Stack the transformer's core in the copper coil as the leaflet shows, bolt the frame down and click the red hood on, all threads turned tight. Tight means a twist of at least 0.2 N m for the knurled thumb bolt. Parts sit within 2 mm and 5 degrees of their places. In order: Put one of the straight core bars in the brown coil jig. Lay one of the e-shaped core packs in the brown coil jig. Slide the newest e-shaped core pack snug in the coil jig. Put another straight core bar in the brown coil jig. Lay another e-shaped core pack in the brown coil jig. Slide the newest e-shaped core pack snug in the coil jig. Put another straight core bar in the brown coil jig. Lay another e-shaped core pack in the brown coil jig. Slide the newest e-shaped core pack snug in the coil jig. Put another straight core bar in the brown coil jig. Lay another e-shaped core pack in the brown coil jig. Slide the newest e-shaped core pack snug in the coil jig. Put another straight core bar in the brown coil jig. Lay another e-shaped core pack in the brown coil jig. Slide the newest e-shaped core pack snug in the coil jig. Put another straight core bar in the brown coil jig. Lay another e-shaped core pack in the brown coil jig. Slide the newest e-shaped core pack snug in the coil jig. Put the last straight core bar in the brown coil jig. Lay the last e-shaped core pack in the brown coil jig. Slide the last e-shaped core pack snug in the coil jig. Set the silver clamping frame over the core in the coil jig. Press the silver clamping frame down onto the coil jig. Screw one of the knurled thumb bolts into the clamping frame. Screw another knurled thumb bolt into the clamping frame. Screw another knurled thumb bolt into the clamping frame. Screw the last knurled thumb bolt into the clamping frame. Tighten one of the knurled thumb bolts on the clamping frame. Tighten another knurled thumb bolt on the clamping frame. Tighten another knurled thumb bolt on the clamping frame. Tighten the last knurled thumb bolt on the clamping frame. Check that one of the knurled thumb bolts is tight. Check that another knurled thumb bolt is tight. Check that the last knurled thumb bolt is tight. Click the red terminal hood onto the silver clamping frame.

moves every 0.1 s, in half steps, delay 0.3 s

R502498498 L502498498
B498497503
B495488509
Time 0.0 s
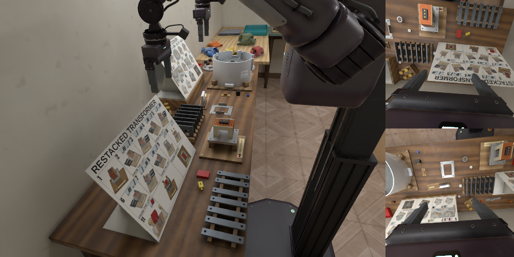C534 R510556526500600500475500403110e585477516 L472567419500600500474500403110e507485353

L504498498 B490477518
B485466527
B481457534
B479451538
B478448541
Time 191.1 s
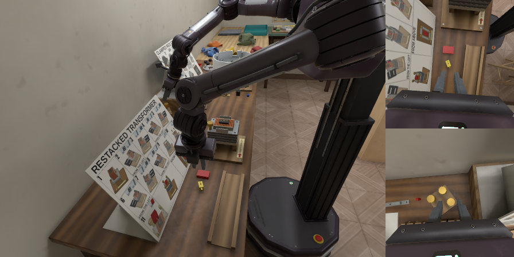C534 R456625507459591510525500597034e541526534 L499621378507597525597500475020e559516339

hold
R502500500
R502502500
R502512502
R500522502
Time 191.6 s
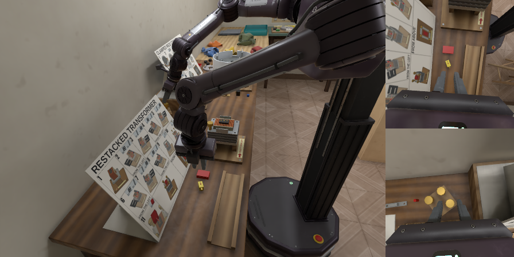C534 R456627507459591511526500597034e541527534 L500621378507597525597500475020e559516339

R500526502
R502524500
R504518501
R504512501
hold
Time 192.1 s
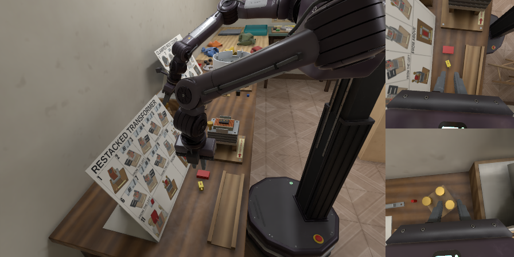C534 R455631508459591511526500597034e540529533 L499621378507597525597500475020e559516339

hold
hold
R502498502500500500466
hold
hold
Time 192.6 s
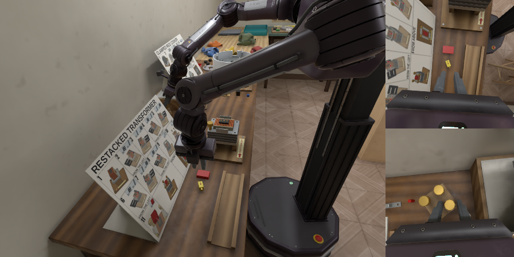C534 R456634507459591511526500597034e540531532 L499621378507597525597500475020e559516339

hold
hold
hold
hold
hold
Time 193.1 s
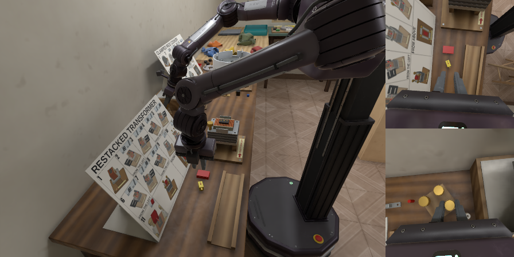C534 R455634508459591511526500597024e540531532 L499621378507597525597500475020e559516339

R504452501
R504406501
R504384501
R509392496500498500500
R532420471500494500500e510450510
R559450446500490500500e508466510
R573470432502488500500e509476508
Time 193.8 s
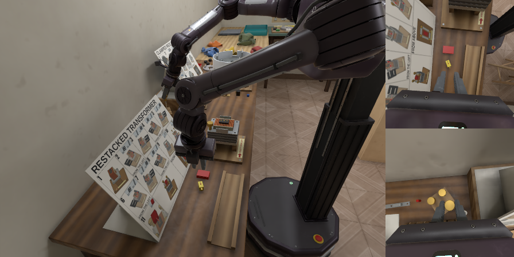C534 R456618507459591511526500597023e542523536 L499621378507597525597500474020e559516339

R578478429500488500500
R578482427500488498500
R578484427500488498500
R581484425500486500500
R581484425500486500500
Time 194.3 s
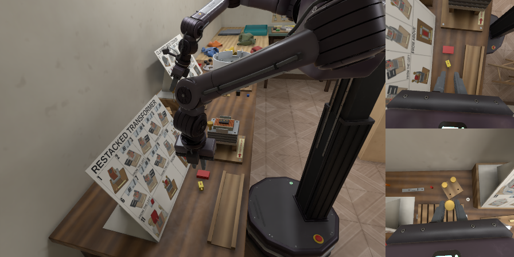C534 R471605493458590507517500599023e545513540 L499621378507597525597500475020e559516339

R579482425500486500500
R578482427500488500500e486484465
R580482427498488498500e484484454
R578484427500486498500e483488450
R576488429500486500500e482494444
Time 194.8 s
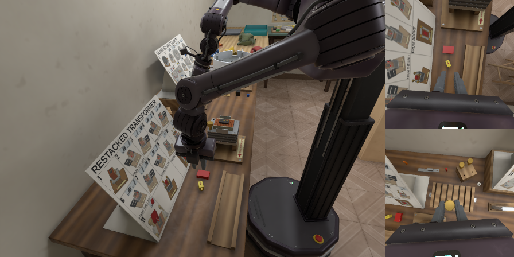C534 R492600473457590502504500600023e544510537 L499621378507597525597500475020e559516339

R571498434498488500500e486484441
R546524462e491484450
R519544487500498500500
R504532499
R501512504
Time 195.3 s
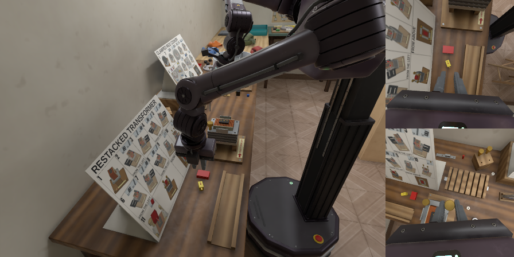C534 R513597453458591497492500600023e540505522 L499621377507597525597500475020e558516339

hold
hold
R504498501
R502502500
R502506502
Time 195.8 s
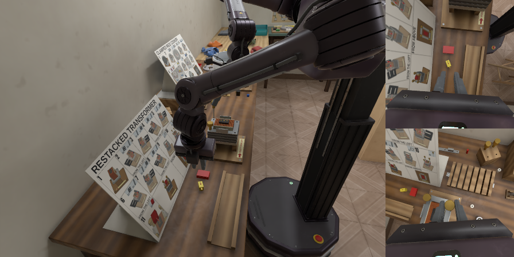C534 R515604451458591496491500600023e539506518 L499621378507597525597500474020e558516339

R502508502
R502510502
R504510503
R504510503
R504510501
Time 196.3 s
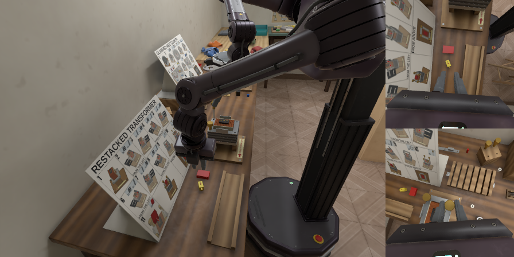C534 R515605451458591496491500600023e538507518 L499621377507596525597500475020e558516339

R502510500
R502508502
R502508502
R504510503
R504510503
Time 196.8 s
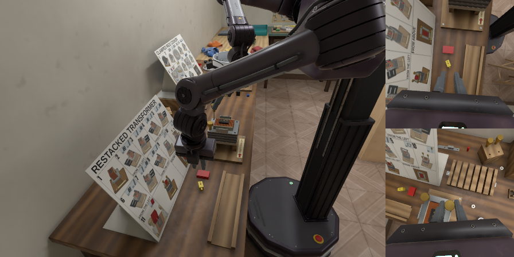C534 R515609451458591496491500600023e538509517 L499621377507596525597500475020e558516339

R502510502
R502510500
R502510500
R504508503
R504508503
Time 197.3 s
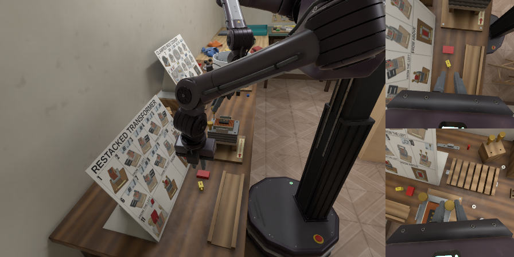C534 R515612451458591496491500600023e537511517 L499621377507597525597500475020e558516339

R504510503
R502510502
R502510502
R502510500
R502510500
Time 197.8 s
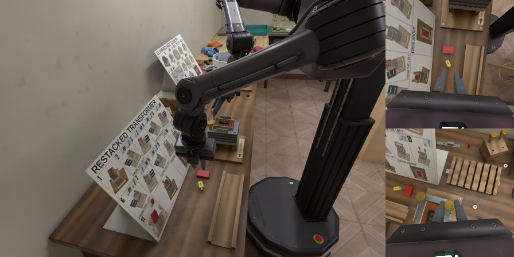C534 R516615451458591496491500600023e537513516 L499621377507597525597500475020e558516339

R502508502
R504504503
hold
hold
R504500503500500500511
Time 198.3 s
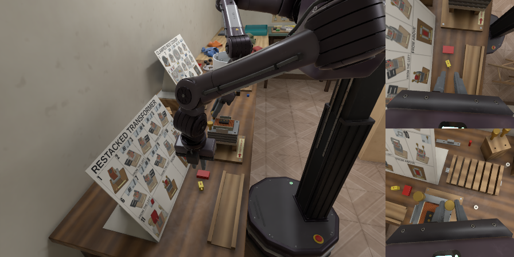C534 R515618451458591496491500600024e536515516 L499621377507596525597500475020e558516339

hold
hold
hold
hold
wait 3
R486468512500502500500
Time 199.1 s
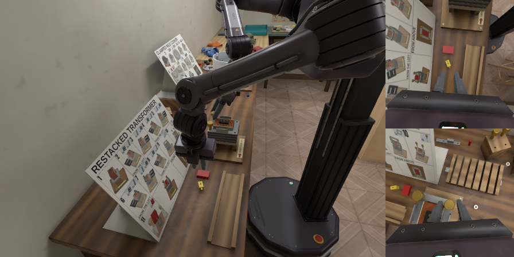C534 R516618451458591496491500600034e536515516 L499621377507596525597500475020e558516339

R465442524500504500500e513462531
R442460540500508500500e514474537
R423494555500512500500e510498536
R412512561498514500500e506512532
R410514561498514500500
R412512559500514500500
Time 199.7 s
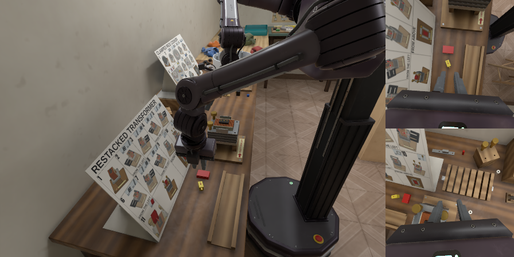C534 R506611457458591499496500600034e538510521 L500621377507596525597500475020e558516339

R414510559502514502500
R414510559500514502500
R414510561500514502500
R412510561500512502500
R414512559500512500500
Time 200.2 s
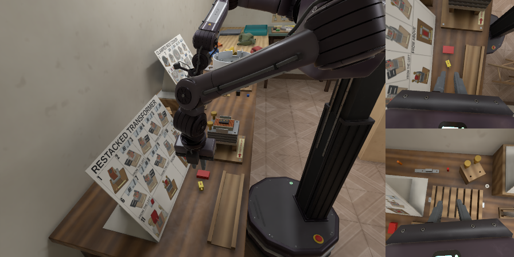C534 R480615473458591504509500600034e539513528 L499621377507596525597500475020e559516339

R412512559500514500500
R419516556500514502500
R444536541500510502500
R469552523
R490536508
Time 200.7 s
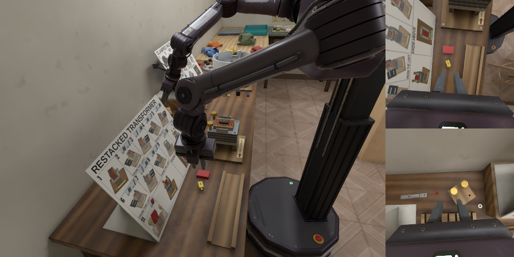C534 R455619489459591510522500597034e538520524 L499621378507597525597500475020e559516339

R502510502
hold
hold
R504512503
R504526503
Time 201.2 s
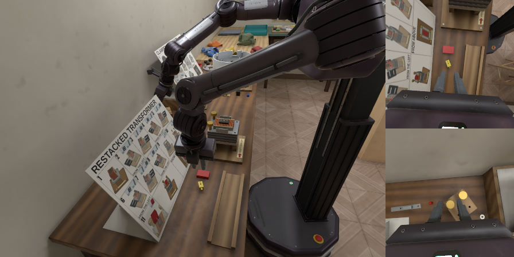C534 R448627494459591511525500597034e536529518 L499621377507597525597500475020e559516339

R506530503
R504524503
R504518501
R504510501
hold
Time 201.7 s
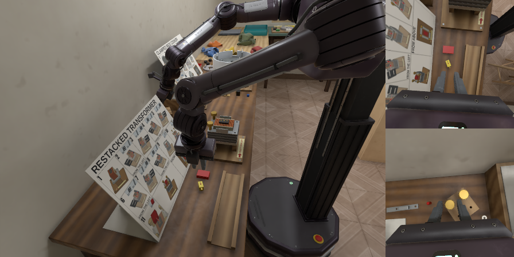C534 R448632494459591511525500597034e536532517 L499621377507596525597500475020e559516339

R504500503
hold
hold
R504498501500500500466
hold
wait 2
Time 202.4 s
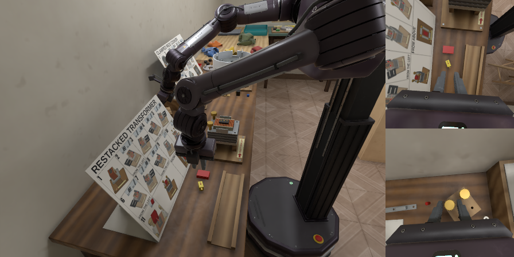C534 R448634494459591511525500597034e536534516 L499621377507597525597500475020e559516339

hold
hold
hold
hold
hold
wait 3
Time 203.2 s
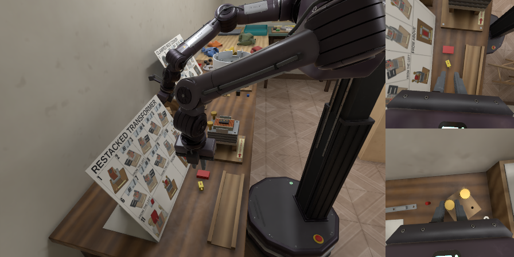C534 R448634494459591511525500597023e536534516 L499621377507597525597500475020e559516339

R504452503
R504406503
R504386503
R513394498
R540420483500498500500
R571452466500494500500
R592472462500490500500
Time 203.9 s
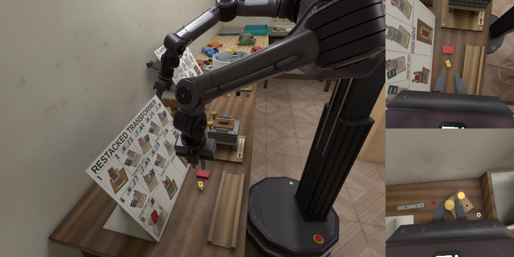C534 R449616494459590511525500597023e537524521 L499621378507596525597500475020e559516339

R600482463500488500500
R604486466500490498500
R604486464498490498500
R604488464500490500500e513482519
R604488464500490500500e509480508
